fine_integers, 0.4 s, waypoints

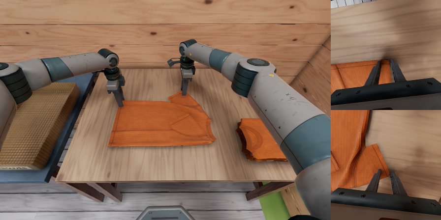R 779 -123 813, -3 0 -100, 100 1 -3, 34. L 702 228 814, -4 0 -100, 100 1 -4, 35. Base. Camera 131 -1 1440, 63 -1 -78, -2 -100 0
77888,-12286,81349,-21899,-22200,404,3436,70152,22793,81359,-21936,-22115,446,3462,0,0,0

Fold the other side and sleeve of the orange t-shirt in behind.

77819,-12279,81024,-21909,-22203,404,2278,69641,22860,81044,-21930,-22113,459,2733,4,-3,2
